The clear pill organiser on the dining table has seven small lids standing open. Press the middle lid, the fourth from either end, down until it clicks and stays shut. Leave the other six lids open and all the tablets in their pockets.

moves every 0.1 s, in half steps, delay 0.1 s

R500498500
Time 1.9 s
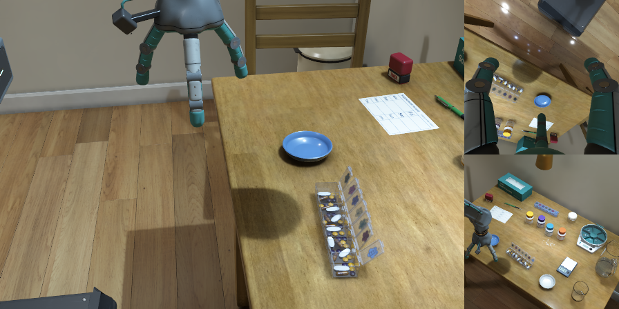C535 R485587415500600500489500599142t500418647i571541647m429541647e432466415

R512508495499506502500
R535520488499514504500
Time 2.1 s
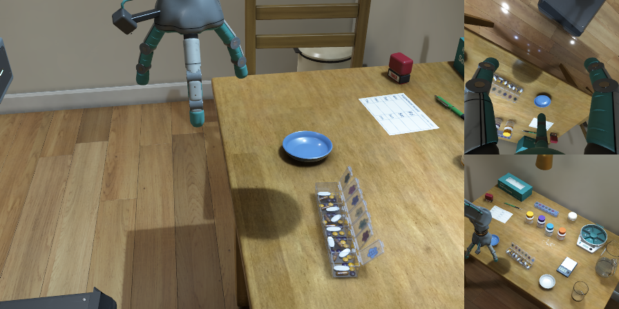C535 R486587415500600500490500599142t500418647i571541647m429541647e433467415

R562538478498524509500
R587550468495532512500
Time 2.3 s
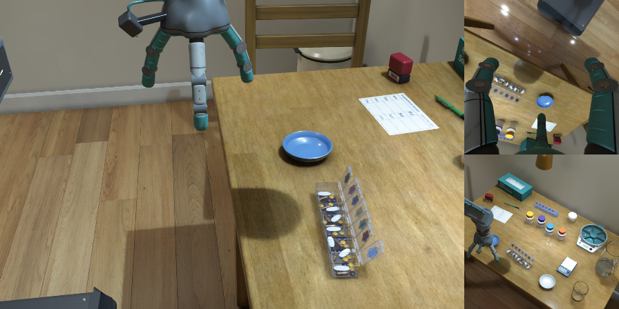C535 R490590413498600499495500600142t500418647i571541647m429541647e437470415

R601560464495538514500
R607564461495542514500
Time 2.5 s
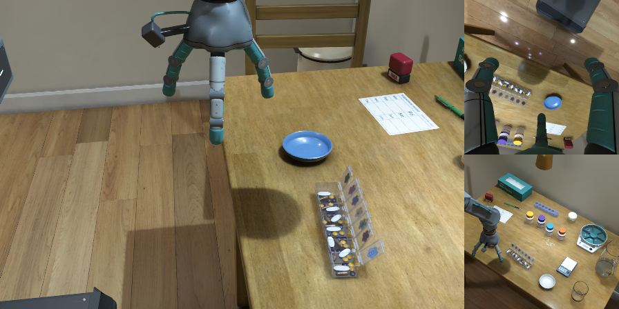C535 R498595410493600498506502600142t500418647i571541647m429541647e445478413

R608564462495542514500
R607564461494542513500
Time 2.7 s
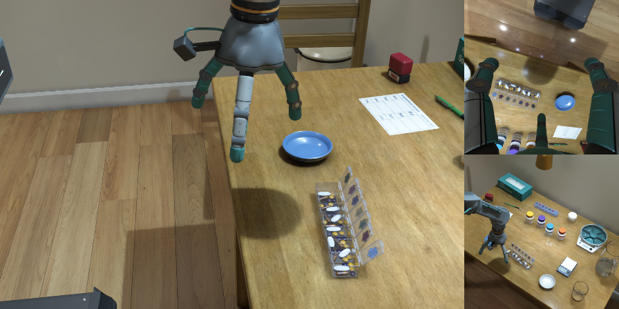C535 R507600407488599498518504598142t500418647i571541647m429541647e454487411

R607564461495542512500
R607564461495542512500
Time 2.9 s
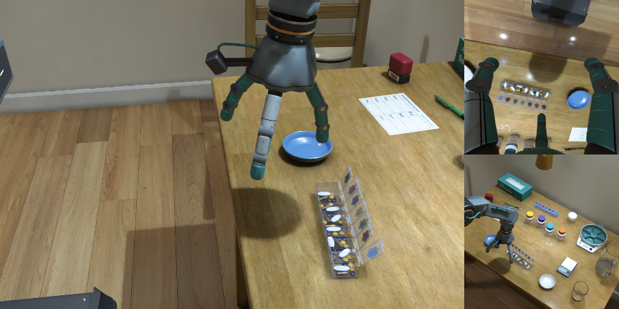C535 R515606404484599498529506595142t500418647i571541647m429541647e461499410

R597558466495538512500
R580546472495530509500
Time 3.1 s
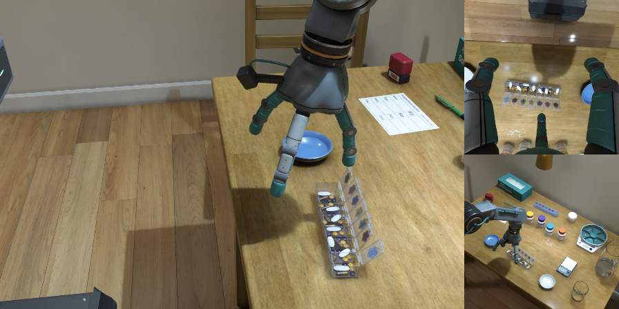C535 R524611401480598499540509591142t500418647i571541647m429541647e467513408

R554530481496520505500
hold
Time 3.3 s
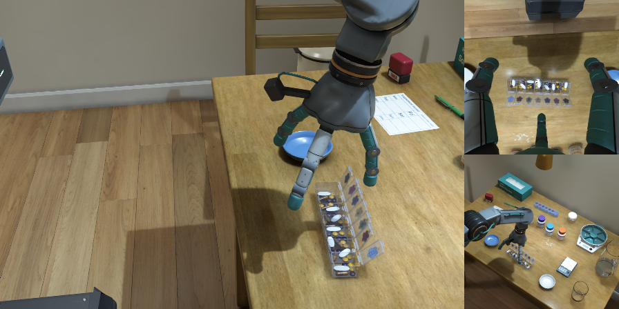C535 R529614399477597499546511588142t500418647i571541647m429541647e470525406

hold
hold
